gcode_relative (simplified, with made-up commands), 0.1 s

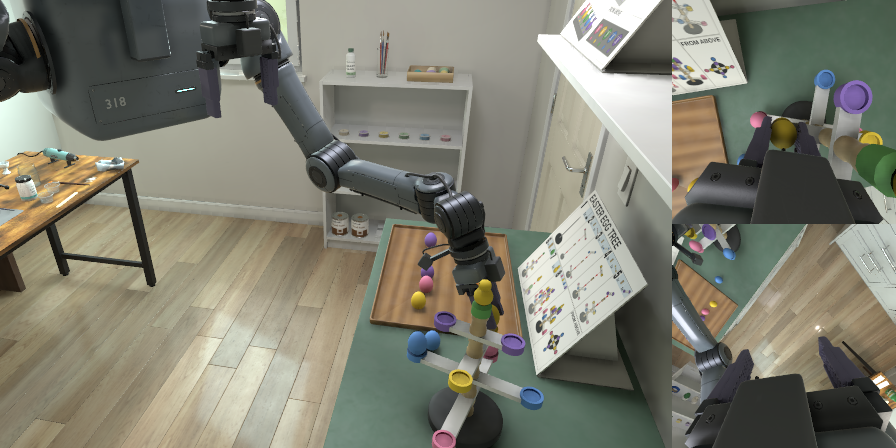R 316 55 601, 0 0 -100, 0 -100 0, 94. L 638 350 208, 39 12 -91, 30 -95 0, 35. Base. Camera 1025 -349 816, -67 56 -48, 65 76 -1

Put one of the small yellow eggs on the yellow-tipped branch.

T2 G91 G1 X-0.4 Y-0.1 Z-2.3 A0.0 B0.0 C0.0 S21.0
